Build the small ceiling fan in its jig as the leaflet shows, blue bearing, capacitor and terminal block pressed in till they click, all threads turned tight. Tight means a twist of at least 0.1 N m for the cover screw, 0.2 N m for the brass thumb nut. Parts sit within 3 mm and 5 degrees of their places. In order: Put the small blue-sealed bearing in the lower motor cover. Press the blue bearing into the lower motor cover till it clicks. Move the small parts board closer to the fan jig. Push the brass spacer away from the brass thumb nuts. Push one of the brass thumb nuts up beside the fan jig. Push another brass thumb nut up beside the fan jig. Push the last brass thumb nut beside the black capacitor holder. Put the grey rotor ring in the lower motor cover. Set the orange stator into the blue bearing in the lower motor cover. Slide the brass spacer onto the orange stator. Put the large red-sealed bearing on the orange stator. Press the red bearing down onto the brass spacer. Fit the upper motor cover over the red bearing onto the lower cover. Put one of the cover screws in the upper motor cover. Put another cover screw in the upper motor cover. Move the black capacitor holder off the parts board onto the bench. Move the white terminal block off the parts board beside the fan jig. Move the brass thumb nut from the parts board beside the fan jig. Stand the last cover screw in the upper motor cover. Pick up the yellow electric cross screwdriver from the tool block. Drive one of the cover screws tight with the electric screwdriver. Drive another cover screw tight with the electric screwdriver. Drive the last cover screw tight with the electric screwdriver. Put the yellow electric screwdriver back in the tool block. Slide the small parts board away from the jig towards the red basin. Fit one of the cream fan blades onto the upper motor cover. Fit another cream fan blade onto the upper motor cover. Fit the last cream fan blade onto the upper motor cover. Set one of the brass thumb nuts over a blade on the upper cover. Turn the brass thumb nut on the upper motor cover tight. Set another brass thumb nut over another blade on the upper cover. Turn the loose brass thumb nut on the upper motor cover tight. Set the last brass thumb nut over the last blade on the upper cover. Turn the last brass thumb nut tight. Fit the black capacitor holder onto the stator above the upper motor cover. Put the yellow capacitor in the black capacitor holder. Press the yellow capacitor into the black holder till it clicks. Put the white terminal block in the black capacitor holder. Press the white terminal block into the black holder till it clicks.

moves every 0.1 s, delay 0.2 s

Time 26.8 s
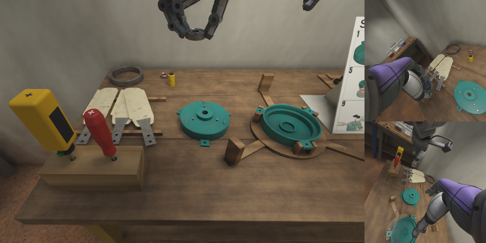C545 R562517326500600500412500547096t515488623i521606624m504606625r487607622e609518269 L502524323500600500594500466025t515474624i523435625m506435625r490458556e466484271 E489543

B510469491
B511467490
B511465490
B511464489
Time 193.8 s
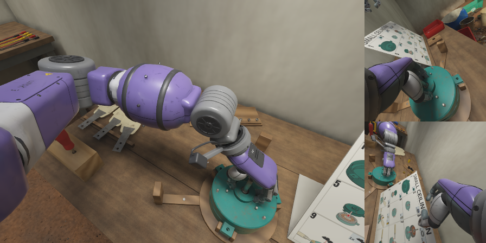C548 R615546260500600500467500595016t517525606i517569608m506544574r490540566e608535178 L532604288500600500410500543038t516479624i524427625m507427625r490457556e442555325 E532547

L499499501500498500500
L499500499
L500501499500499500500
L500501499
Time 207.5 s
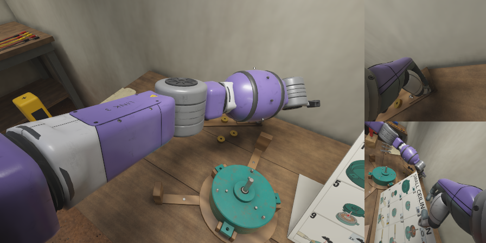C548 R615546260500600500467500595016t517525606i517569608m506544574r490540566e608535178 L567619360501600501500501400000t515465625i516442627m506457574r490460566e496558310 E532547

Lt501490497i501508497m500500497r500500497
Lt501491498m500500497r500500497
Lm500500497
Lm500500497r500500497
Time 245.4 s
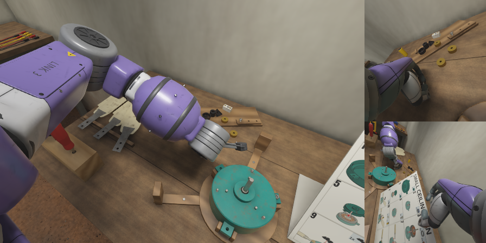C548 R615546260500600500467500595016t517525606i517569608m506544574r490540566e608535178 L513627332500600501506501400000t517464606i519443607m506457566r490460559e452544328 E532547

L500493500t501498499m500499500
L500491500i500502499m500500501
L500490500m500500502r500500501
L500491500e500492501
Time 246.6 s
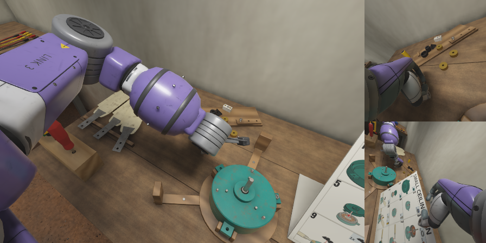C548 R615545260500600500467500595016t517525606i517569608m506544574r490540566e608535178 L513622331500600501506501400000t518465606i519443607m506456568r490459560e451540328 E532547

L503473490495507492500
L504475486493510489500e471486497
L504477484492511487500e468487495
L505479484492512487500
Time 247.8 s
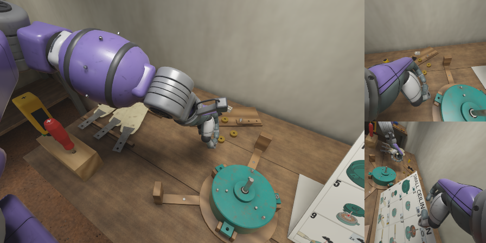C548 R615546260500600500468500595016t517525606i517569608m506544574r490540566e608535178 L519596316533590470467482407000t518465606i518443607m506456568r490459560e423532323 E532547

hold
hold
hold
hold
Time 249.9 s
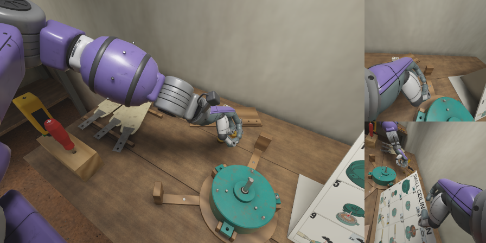C548 R615546260500600500467500595016t517525606i517569608m506544574r490540566e608535178 L535598317553569450443485419000t518465606i518443607m506456568r490459560e428530325 E532547

L490505486491515488500e494515498
L486507485491516489500
L485506486492514491500
L485505488493512493500
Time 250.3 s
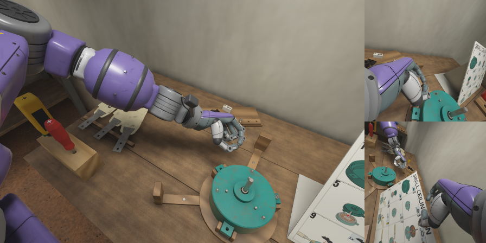C548 R615546260500600500468500595016t517525606i517569608m506544574r490540566e608535178 L533599312552551432425489435000t518465606i518443607m506456568r490459560e427534324 E532547

L486505491495510495500
L489503493496507496500
L493502496498504498500
L497501498499502499500
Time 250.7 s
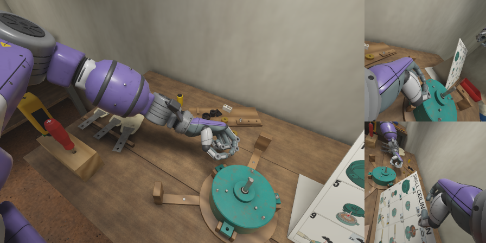C548 R615546260500600500468500595016t517525606i517569608m506544574r490540566e608535178 L526601306543539419414491450000t518465606i518443607m506456568r490459560e426538324 E532547

hold
hold
hold
hold
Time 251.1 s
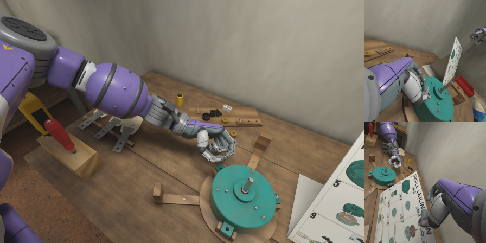C548 R615546260500600500467500595016t517525606i517569608m506544574r490540566e608535178 L524601305541536416412492454000t518465606i518443607m506456568r490459560e426539324 E532547

hold
L500499500
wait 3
L500504500
L501509500
L501511500
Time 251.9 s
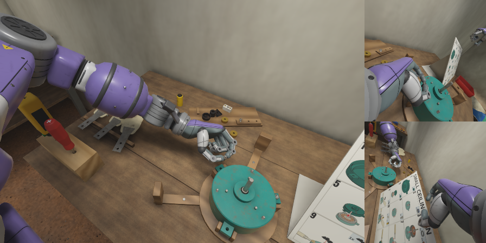C548 R615546260500600500467500595016t517525606i517569608m506544574r490540566e608535178 L524601305541536416412492454000t518465606i518443607m506456568r490459560e426539324 E532547

L500510500
L500506500
L500503500
hold
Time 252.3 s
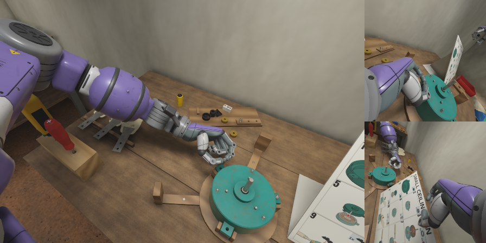C548 R615546260500600500467500595016t517525606i517569608m506544574r490540566e608535178 L525605305541536416412492454000t518465606i519443607m506456568r490459560e427541324 E532547

hold
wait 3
L499500500500502499500
L499501499501504497500
L499502499501505497500
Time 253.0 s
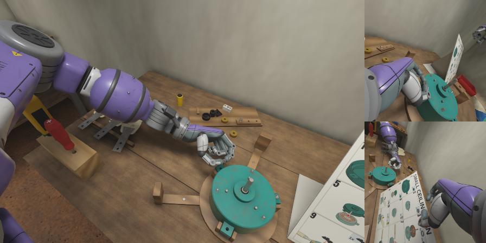C548 R615546260500600500467500595016t517525606i517569608m506544574r490540566e608535178 L525605305541536416412492454000t518465606i518443607m506456568r490459560e427542324 E532547

L500504499501504497500
L500506500
L500508500500501499500
L500509500
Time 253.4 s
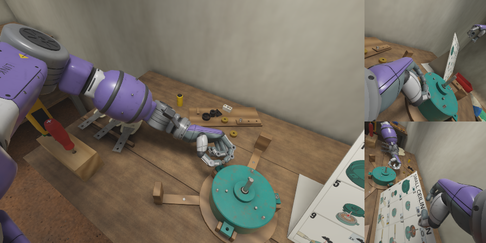C548 R615546260500600500467500595016t517525606i517569608m506544574r490540566e608535178 L524607305537536414409497459000t518465606i518443607m506456568r490459560e429543324 E532547

L500509500
L500508500
L500507500
L500505500
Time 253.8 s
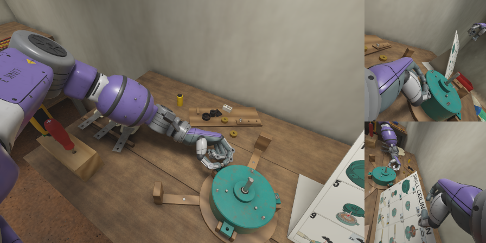C548 R615546260500600500467500595016t517525606i517569608m506544574r490540566e608535178 L524610305537536414409497459000t518465606i518443607m506456568r490459560e431546324 E532547

L500504500
hold
hold
hold
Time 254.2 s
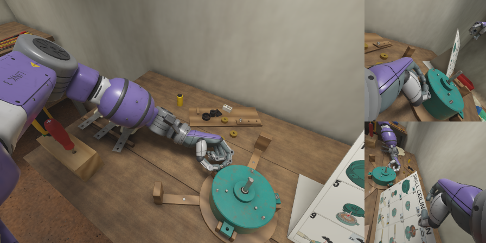C548 R615546260500600500467500595016t517525606i517569608m506544574r490540566e608535178 L524612305537535414409497459000t518465606i518443607m506456568r490459560e431547324 E532547

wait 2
L500501500
L500503500
L500503500
L500503500
hold
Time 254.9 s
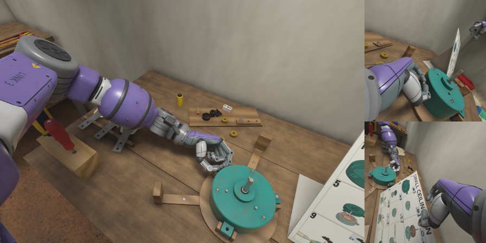C548 R615546260500600500467500595016t517525606i517569608m506544574r490540566e608535178 L524613305537536414409497459000t517465606i519443607m506456568r490459560e432548324 E532547

hold
Lt500499500i500501500
Lt500501500i500499500
Lt500502500i500498500
Lt500502500i500498500
Lt500503501i500497500
Lt500506501i499494500m500500501r500500501
Lm500501504r500501503
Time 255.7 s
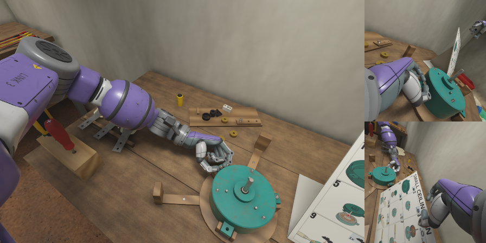C548 R615546260500600500467500595016t517525606i517569608m506543574r490540566e608535178 L524614305537536414409497459003t518467606i518441607m506456568r490459560e432548324 E532547

Lt500502499m500501505r500501504
Lr500501504
L500499500m500500503
L500495500
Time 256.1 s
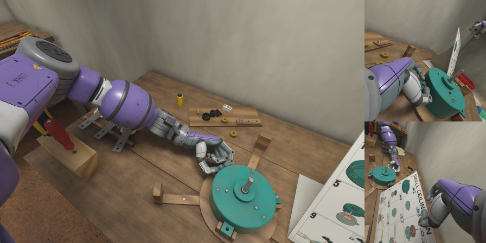C548 R615546260500600500467500595016t517525606i517569608m506544574r490540566e608535178 L524614305537536414409497459010t518471607i518435607m506457572r490460564e432548324 E532547

L500490500r500500501
L500485501
L499483502
L498478503
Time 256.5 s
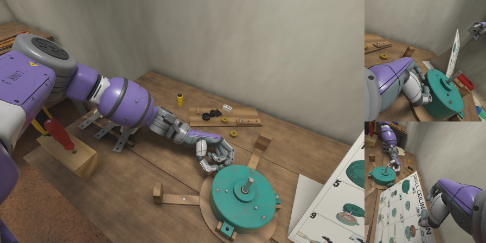C548 R615546260500600500467500595016t517525606i517569608m506544574r490540566e608535178 L524611305537536414409497459010t518471606i518435607m506457574r490460566e431547324 E532547

L498475504
L498477503
L499482503
L499491502
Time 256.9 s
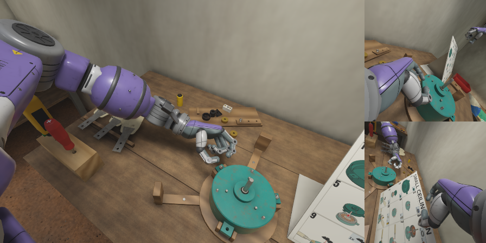C548 R615546260500600500467500595016t517525606i517569608m506544574r490540566e608535178 L524602306537536414409497459010t518471606i518435607m506457574r490460566e428541324 E532547

hold
hold
hold
hold
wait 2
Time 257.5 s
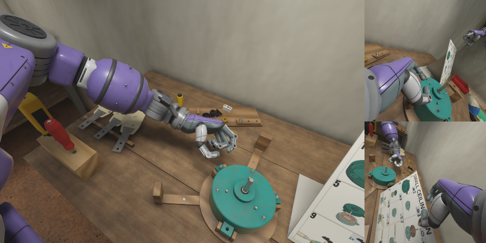C548 R615546260500600500467500595016t517525606i517569608m506543574r490540566e608535178 L523598307537536414409497459010t518471606i518435607m506457574r490460566e426538324 E532547

L501500500
L503500503501499500500
L507501508503496501500
L512503514504493502500
L517503519505490503500
L521504526506487504500
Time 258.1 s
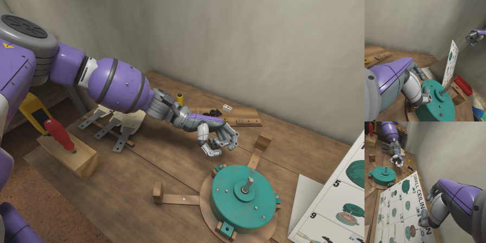C548 R615546260500600500467500595016t517525606i517569608m506544574r490540566e608535178 L525599309540538417410497456010t518471606i518435607m506457574r490460566e427538324 E532547

L524504532508484505500
L524504537509482506500
L525503542509480507500
L523502546509478509500
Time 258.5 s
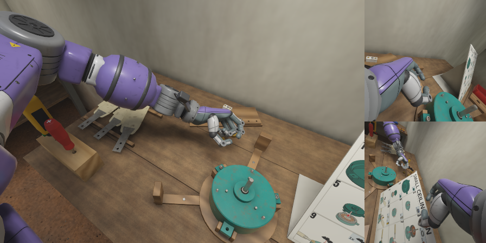C548 R615546260500600500468500595016t517525606i517569608m506543574r490540566e608535178 L535601320552548429420497440010t518471606i518435607m506457574r490460566e430538325 E532547

L520502547509476510500
L516500548509475511500
L511500547508474513500e518500504
L506499545507473514500e517501503
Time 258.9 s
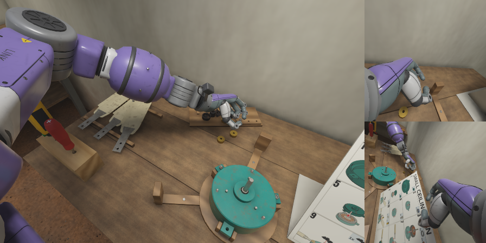C548 R615546260500600500467500595016t517525606i517569608m506544574r490540566e608535178 L545602340563563455443498418010t518471606i518435607m506457574r490460566e436537327 E532547

L499500539505474515500e516503502
L494497535504474516500e518500502
L489498528502474517500e519499502
L486497520501476517500e520498502
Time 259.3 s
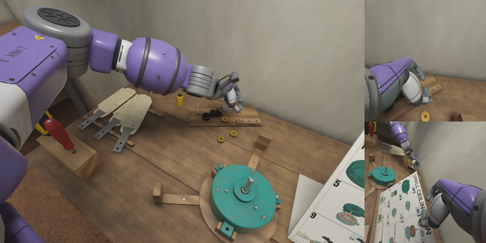C548 R615546260500600500467500595016t517525606i517569608m506544574r490540566e608535178 L547603359560578485478498402010t518471606i518435607m506457574r490460566e443537328 E532547

L483496513500478518500e519498501
L481495506498480518500e517498500
L479494500497481518500e517498500
L479494495496483517500e516499500
